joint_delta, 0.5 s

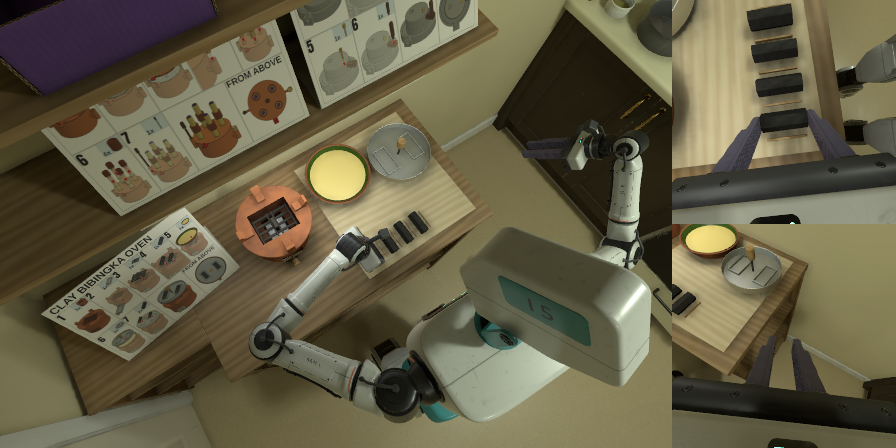R joints -14 54 55 112 -94 97 -26, 393 -493 194, 60 29 -74, 42 -91 -1, 26. L joints 69 41 -81 116 -101 71 -14, 392 50 39, 2 -37 -93, -100 -5 0, 74. Torso joints 384. Base. Camera 180 311 1229, 28 -16 -95, -51 -86 0

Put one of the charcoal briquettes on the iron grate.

L550534548478590551443490 B500500500
